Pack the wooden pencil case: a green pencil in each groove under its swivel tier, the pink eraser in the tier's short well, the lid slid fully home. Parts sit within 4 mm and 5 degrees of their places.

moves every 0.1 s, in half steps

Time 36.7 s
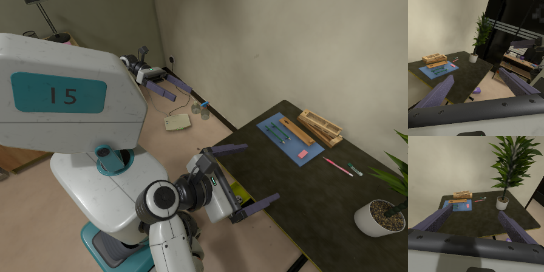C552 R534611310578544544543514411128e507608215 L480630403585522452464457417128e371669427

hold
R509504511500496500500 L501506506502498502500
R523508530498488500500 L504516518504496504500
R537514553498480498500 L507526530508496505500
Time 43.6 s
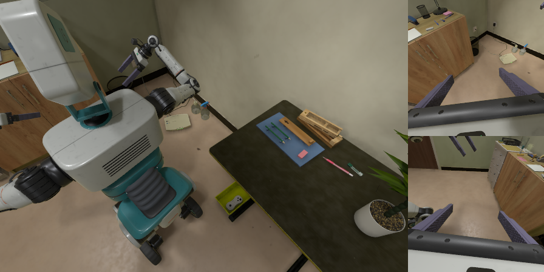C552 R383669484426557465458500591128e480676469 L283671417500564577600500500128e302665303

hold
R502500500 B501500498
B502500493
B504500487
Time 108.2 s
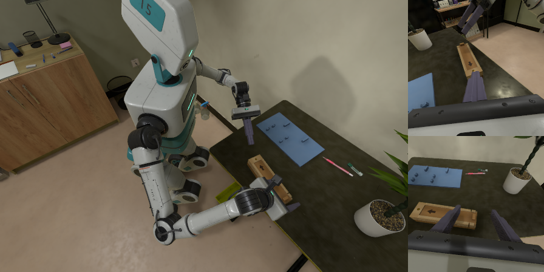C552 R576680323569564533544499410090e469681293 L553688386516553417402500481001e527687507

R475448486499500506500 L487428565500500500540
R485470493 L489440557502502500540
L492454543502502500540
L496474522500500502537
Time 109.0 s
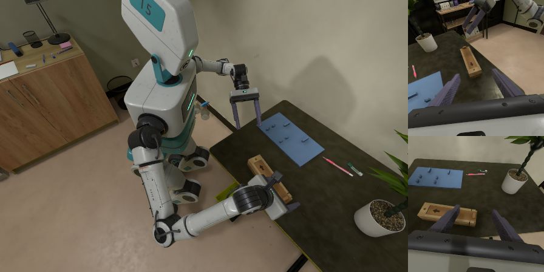C552 R574674322568566534544500410090e470677291 L551675398516554417402500481090e527677518

hold
hold
hold
hold
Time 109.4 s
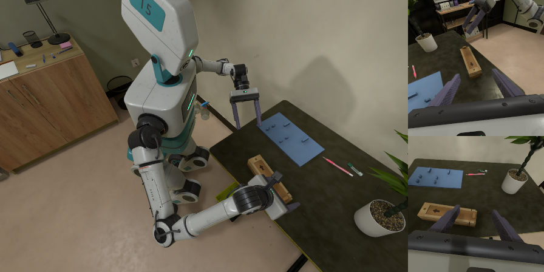C552 R574674322568566534544500410090e470677291 L551676398516554417402500481090e527677518

done
